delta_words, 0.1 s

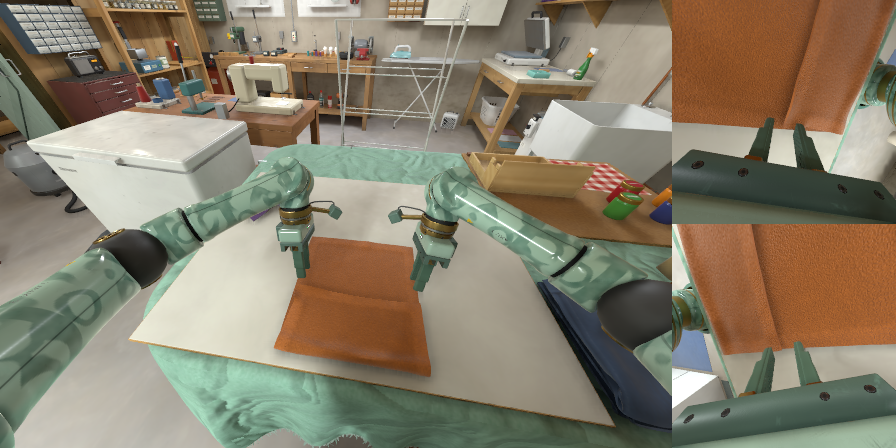R 183 439 300, -16 94 -31, 12 33 94, 28. L -77 442 335, 6 93 -35, -13 -34 -93, 28. Base. Head 8 42. Camera 1299, 0 67 74, 100 0 0

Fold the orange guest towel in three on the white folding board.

R right 2 up 11 away 14 tipaway 3 L right 2 up 11 away 14 tipaway 3 B500500500 E500500
